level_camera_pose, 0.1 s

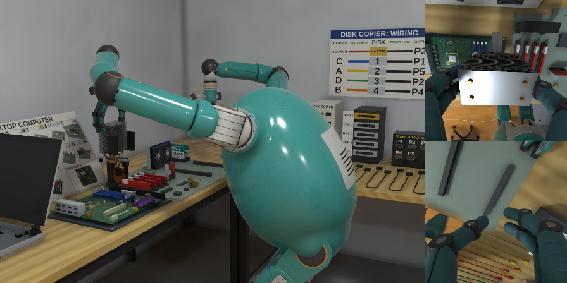R -11 318 1999, 0 100 0, -3 0 100, 20, tips 0 -19 146, 12 18 146, -12 18 147. L -345 259 1606, -1 100 1, 49 0 87, 85, tips 0 53 145, 12 -50 146, -12 -49 147. Base. Camera 500, 0 19 98, 100 1 0
R497580750500600500497500600020t500500500i500500500m500500500 L414565651499600501549500587085t500500500i500500500m500500500 B500500500

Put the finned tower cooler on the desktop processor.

Ri500499501 L409566637499600500549500587070t500461493i500532496m500532496
